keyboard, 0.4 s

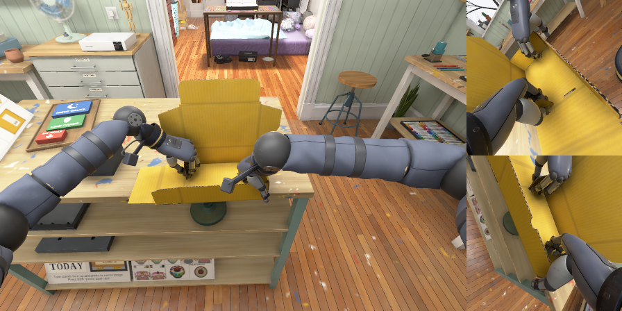R 62 472 391, 28 96 0, -52 15 84, 69, tips 15 5 125, 21 89 125, 4 89 125, -13 89 122, -26 88 110. L -143 485 464, 1 99 12, -100 2 -3, 0, tips 16 -42 122, 21 -53 125, 4 -52 124, -12 -51 122, -27 -50 109. Base. Head -1 42. Camera 504, 0 67 75, 100 0 0

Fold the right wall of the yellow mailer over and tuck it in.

R> d12 f3 w9 i2 q14 j5 x6 thumb 0 5 0 index 0 -4 0 middle 0 -2 0 ring 0 -3 0 little 3 3 -1
